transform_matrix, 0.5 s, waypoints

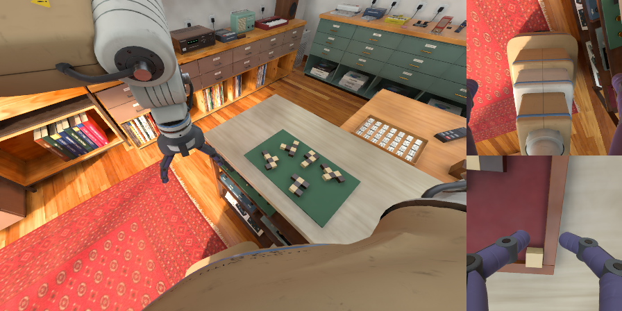R -13 -689 73, -1 4 -100, 97 26 0, 28, tips 0 -22 146, 0 22 147. L 346 -26 235, 0 0 -100, 0 -100 0, 126, tips 0 75 146, 0 -74 147. Base. Camera 99 -49 582, 58 -21 -79, -36 -93 -1
right matrix: -0.256 0.967 -0.010 -0.013 0.966 0.257 0.039 -0.689 0.040 0.001 -0.999 0.073; gripper: 0.028; thumb: 0.000 -0.022 0.146; index: 0.000 0.022 0.147
left matrix: 1.000 0.001 -0.002 0.346 0.001 -1.000 0.003 -0.026 -0.002 -0.003 -1.000 0.235; gripper: 0.126; thumb: 0.000 0.075 0.146; index: 0.000 -0.074 0.147
base: 0.000 0.000 0.000

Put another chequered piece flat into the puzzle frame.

right matrix: -0.308 0.951 -0.009 0.129 0.951 0.308 0.021 -0.627 0.023 -0.002 -1.000 0.073; gripper: 0.027
left matrix: 1.000 0.001 -0.003 0.346 0.001 -1.000 0.003 -0.025 -0.003 -0.003 -1.000 0.235
base: 0.000 0.000 0.001
